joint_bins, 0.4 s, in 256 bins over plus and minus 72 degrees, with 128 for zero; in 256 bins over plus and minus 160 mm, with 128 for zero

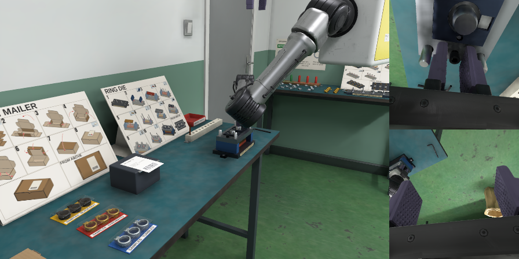R joints 123 24 -108 69 119 -98 42, 598 -170 1394, 0 0 -100, 0 -100 0, 94. L joints 20 39 -48 119 41 -99 162, 363 197 894, 0 0 -100, 96 29 0, 19. Torso joints 462. Base. Camera -418 1217 1271, 69 -65 -31, -68 -73 0

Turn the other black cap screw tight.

128 128 128 128 128 128 128 255 128 128 128 128 128 128 128 1 128 128 128 128
